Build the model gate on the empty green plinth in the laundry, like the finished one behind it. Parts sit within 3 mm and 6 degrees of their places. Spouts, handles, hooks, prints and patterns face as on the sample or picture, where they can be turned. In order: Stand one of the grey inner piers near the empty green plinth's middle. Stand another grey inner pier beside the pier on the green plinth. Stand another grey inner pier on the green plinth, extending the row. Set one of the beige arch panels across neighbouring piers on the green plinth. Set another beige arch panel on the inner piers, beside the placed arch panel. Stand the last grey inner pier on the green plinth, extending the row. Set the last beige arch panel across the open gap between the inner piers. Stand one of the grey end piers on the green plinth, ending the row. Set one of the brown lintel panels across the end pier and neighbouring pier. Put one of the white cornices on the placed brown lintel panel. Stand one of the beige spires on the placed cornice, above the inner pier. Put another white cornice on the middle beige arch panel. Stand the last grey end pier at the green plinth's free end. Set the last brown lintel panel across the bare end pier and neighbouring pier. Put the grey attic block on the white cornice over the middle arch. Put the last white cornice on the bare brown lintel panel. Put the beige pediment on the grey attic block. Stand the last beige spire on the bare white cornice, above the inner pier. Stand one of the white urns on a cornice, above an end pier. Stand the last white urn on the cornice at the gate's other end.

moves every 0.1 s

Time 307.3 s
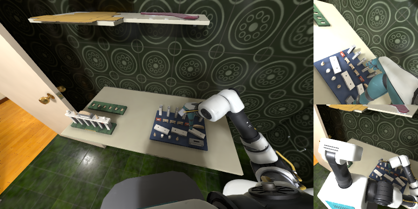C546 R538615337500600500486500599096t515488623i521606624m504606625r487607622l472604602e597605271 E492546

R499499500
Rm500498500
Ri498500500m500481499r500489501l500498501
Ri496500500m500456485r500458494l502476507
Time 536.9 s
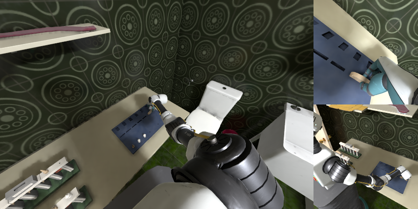C546 R485681409500600500426500568003t515533625i516558627m507543575r490540567l478539560e522612319 E462546

Rt501508497i502490496m500500497r500500497l501500498
R500497498t502514495i503486494l501500497
R500492498m500500497r500500497
R500486498t501514496i502485495m500500497r500500497l501500497
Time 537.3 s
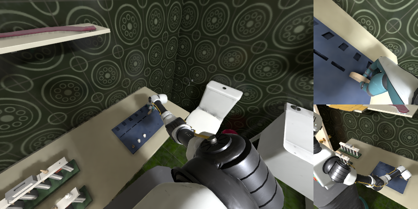C546 R485680409500600500426500568001t516534624i517557626m507544571r490540563l479539557e522613318 E462546

R500481499m500500497r500500497
R500472499m500500497r500500497l501501498
R500460499m500500497r500500497l500500498
R500452499
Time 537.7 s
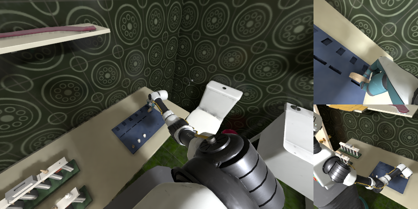C546 R485669409500600500426500568001t515534624i516557626m507544568r490540560l479540554e526614317 E462546

R500449498m500500497r500501497l500500498
R500449498
R499450499t502514495m500500497l500501499
R499458499
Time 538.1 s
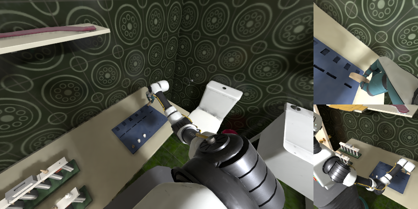C546 R485649409500600500427500568001t515534624i516557626m507544564r490541557l479540552e530612319 E462546

R499471499i502486494m500501498r499501499l500501499
R500483498
hold
Rt502514496r500502499l500501499
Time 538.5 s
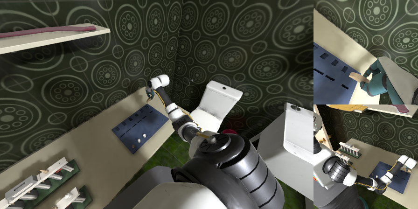C546 R485641409500600500426500568002t515534624i516557626m507545563r490541556l478541551e530611321 E462546

R500498499
hold
hold
B500501500
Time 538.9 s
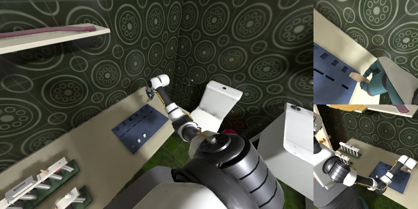C546 R485641409500600500426500568002t515534624i516557626m507545563r490543556l478542551e530611321 E462546

B499504503
B497511509
B494519516
B491527522
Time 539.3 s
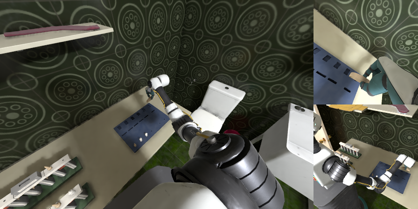C547 R484641408500600500426500568002t515534624i516557626m507545563r490543556l478542551e528611319 E462546

B489535528
B488541533
B486547538
B484551541
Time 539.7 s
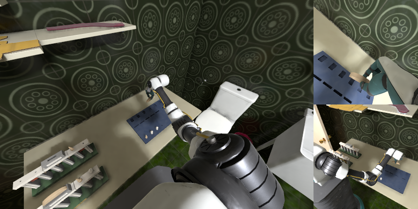C546 R484641408500600500426500568002t515534624i516557626m507545563r490543556l478542551e530611320 E462546

B482555544
B481559548
B480560550
B480560550
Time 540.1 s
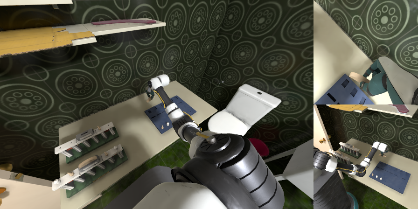C546 R485641408500600500426500568002t515534624i516557626m507545563r490543556l478542551e530611320 E462546

B480560549
B481558547
B482556545
B483551542
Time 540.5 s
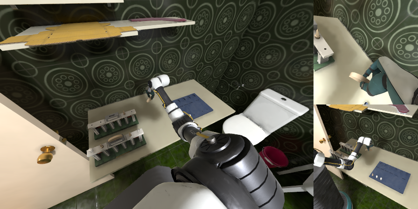C546 R485641409500600500426500568002t515534624i516557626m507545563r490543556l478542551e531611321 E462546

B485548539
B487542534
B489536529
B491528523
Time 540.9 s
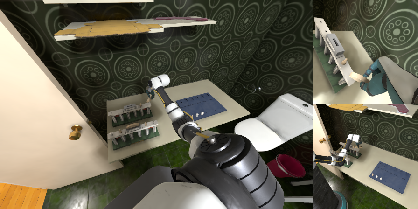C546 R486641410500600500426500568002t515534624i516557626m507545563r490543556l478542551e531611322 E462546

B494520516
B496513510
hold
hold
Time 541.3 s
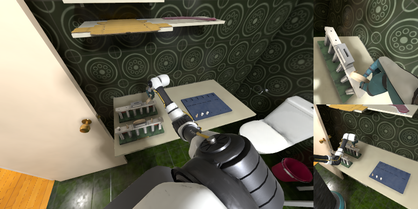C546 R485641410500600500426500568002t515534624i516557626m507545563r490543556l478542551e531610322 E462546

hold
hold
hold
hold
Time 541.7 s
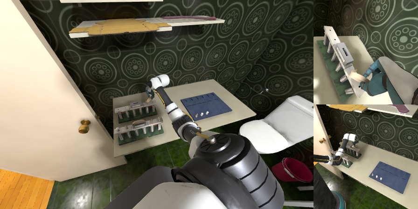C546 R485641409500600500426500568002t515534624i516557626m507545563r490543556l478542551e530611321 E462546

hold
Rt503515495
hold
hold
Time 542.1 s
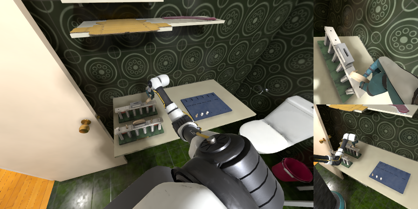C546 R485641409500600500426500568002t515534624i516557626m507545563r490543556l478542551e530611321 E462546

R499497498
R497492497500502500500
R492487497500504500500
R482484495500509500500
